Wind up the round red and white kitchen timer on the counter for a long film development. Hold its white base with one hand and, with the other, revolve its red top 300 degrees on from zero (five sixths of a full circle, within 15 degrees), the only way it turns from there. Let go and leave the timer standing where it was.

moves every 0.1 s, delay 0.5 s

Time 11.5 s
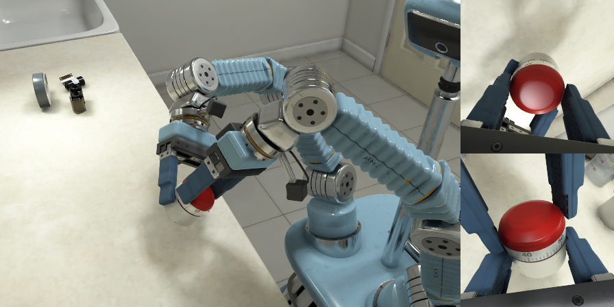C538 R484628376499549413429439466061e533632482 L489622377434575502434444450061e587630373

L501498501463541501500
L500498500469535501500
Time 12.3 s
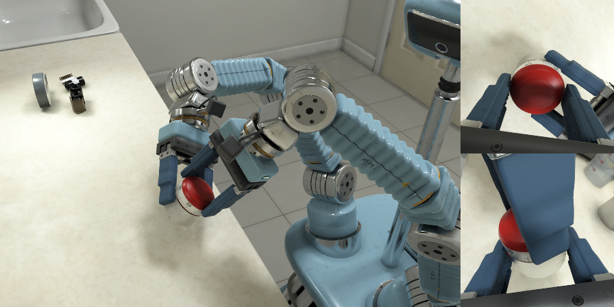C538 R484628376500548412429439466061e533632482 L489621377434575502459463584061e586631371

hold
hold
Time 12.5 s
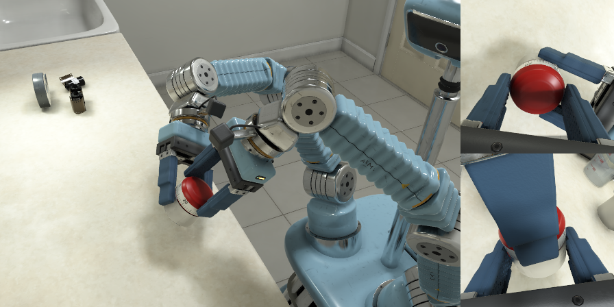C538 R484628376499549413429439466061e533632482 L489622377434575502471472591061e586631371

hold
hold
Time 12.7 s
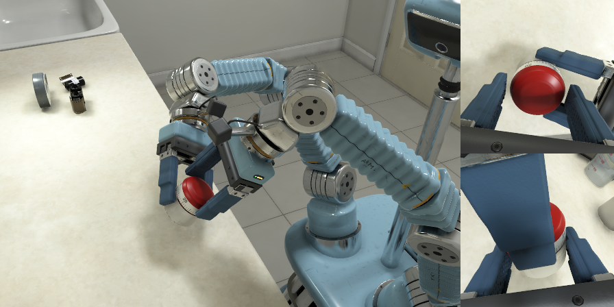C538 R484628376500549413429438466061e533632482 L489621377434576501475476594074e586631371

L508492500
R501498501500500499500 L515486500
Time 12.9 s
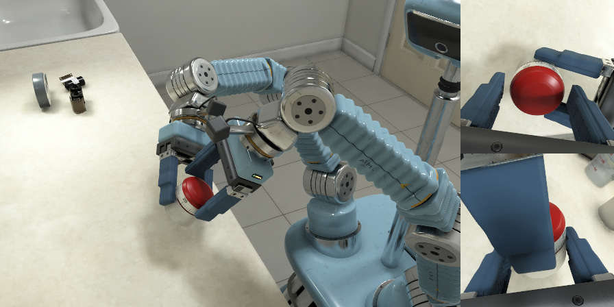C538 R484628376500549413429439466061e533632482 L489621377434575501475477594074e586631371

R501498501499501497500 L523480498
R499498501499502494500 L527480496
R498498501497503487500 L532482493
R496498501496504481500 L534487491
R494500501496504477500 L532493490
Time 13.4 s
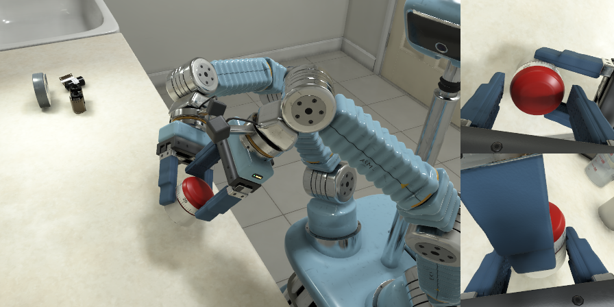C538 R484628376500549413429439466061e533632482 L490620377434575501475477594074e587630371

R492501502497504475500 L528496490
R491505502497504474500 L520498492
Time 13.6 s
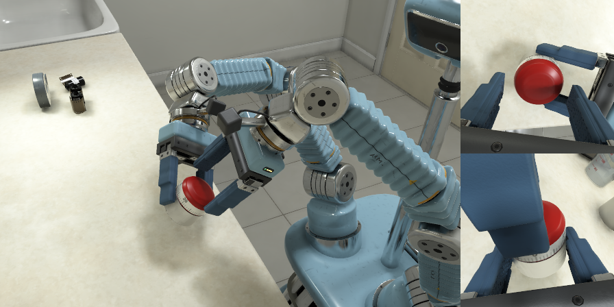C538 R484628376500549413427440467061e533632482 L494617376434575501475477594074e589630372

R490508503497504476500 L513498495
R491513502498504479500
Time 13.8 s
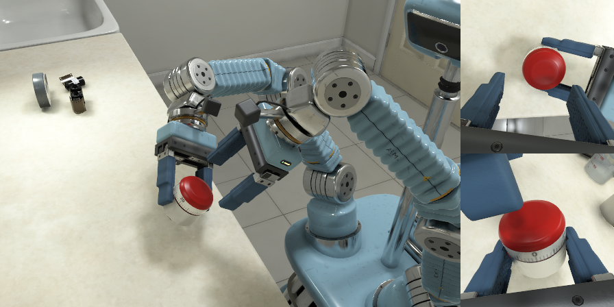C538 R483628376503547412421447469061e531633481 L501613375434575501475477594074e594629371

R493515502499503482500 L503499500
R496516501499502487500
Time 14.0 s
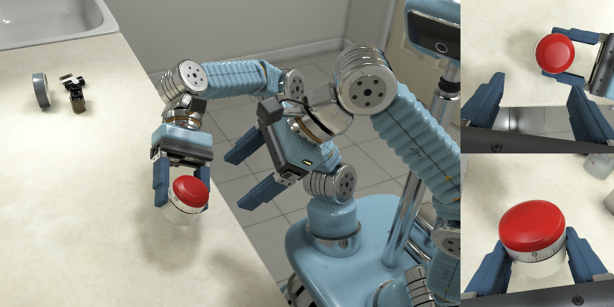C538 R482629376508544411412460472061e529634480 L507612373434575501475477594074e600628370

R499515501499500492500
R500512501500500496500
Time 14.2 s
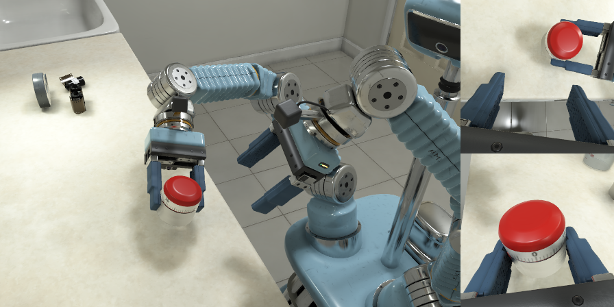C538 R480630377513541410406476475061e526636480 L511612372434575502475476594074e603627369

R501507501
R501503501
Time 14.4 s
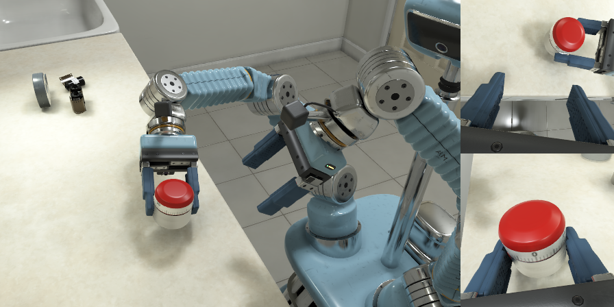C538 R478633377516538409403490478061e525637481 L511612371434575502475477594074e603627369

hold
hold
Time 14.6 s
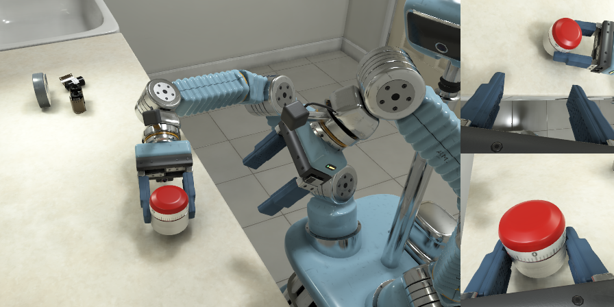C538 R477637377519536409402498479061e524637482 L511612371434575502475477594074e603627369

R500499501500500500514
hold
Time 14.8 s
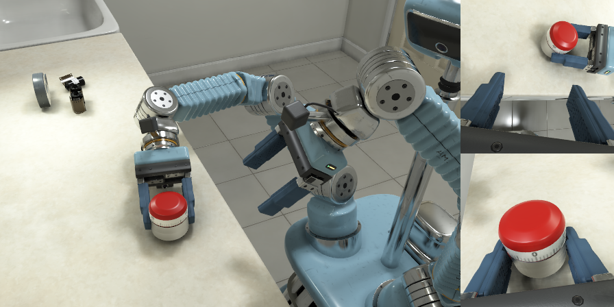C538 R477639377520536409402500479061e524637482 L511612371434575502475477594074e603627369

hold
R502499500
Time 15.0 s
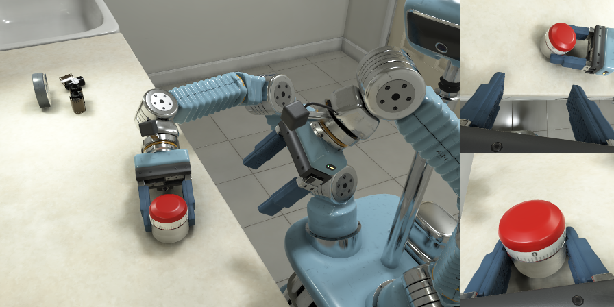C538 R477640377520536409402500479061e524637482 L511612371434575502475477594074e603627369

R501498501501500500519
R500495507
